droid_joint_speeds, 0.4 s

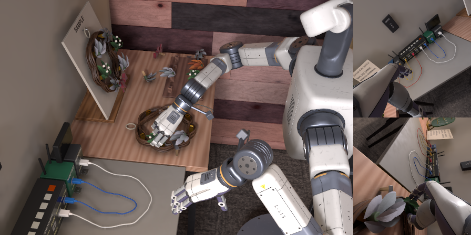R joints 56 38 -71 111 39 -56 -9, 556 -53 51, 49 -14 -86, 29 96 0, 36, tips 6 24 123, 22 74 125, 6 75 125, -10 43 56, -22 42 51. L joints -14 76 52 131 83 -96 30, 380 403 284, 0 0 -100, -100 0 0, 96, tips 15 12 123, 21 -106 124, 4 -106 125, -13 -107 122, -28 -104 102. Torso joints 658. Base. Camera 371 1054 1141, 8 -75 -66, -99 -12 1

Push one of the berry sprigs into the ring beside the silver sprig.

[0.09, -0.01, 0.04, 0.02, 0.10, -0.08, -0.02, 0.69, -0.029, -0.085, 0.028, 0.001, 0.046, 0.010, 0.001, 0.050, 0.015, 0.000, 0.000, 0.000, 0.000, 0.000, 0.000, 0.00, -0.01, 0.02, 0.01, 0.00, -0.02, 0.00, 0.00, 0.000, 0.000, 0.000, 0.000, 0.000, 0.000, 0.000, 0.000, 0.000, 0.000, 0.000, 0.000, 0.000, 0.000, 0.000, 0.000, 0.000, 0.000, 0.000]
